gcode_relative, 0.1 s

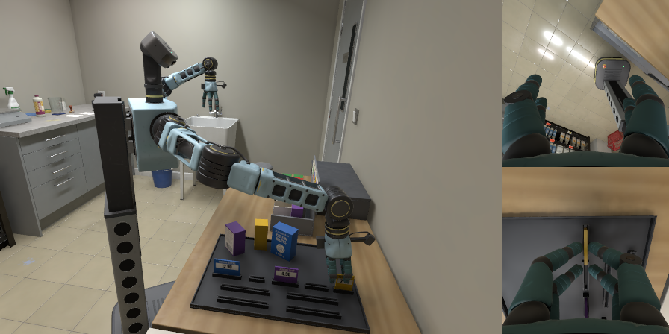R 419 -675 909, 14 -9 -99, -54 -84 0, 6, tips 18 -11 131, 19 12 131, -19 12 131, -19 -11 131. L 381 358 1221, 0 0 -100, 0 -100 0, 112, tips 19 66 131, 19 -66 131, -19 -66 131, -19 66 131. Base. Camera -73 -1109 1431, 41 85 -34, 90 -42 4

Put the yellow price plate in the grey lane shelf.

T1 G91 G1 X0.0 Y0.0 Z0.0 A0.0 B0.0 C0.0 S0.0
T1 M100 (thumb) 0.0 1.9 0.0
T1 M100 (index) 0.0 -1.8 0.0
T1 M100 (middle) 0.0 -1.4 0.0
T1 M100 (ring) 0.0 2.0 0.0
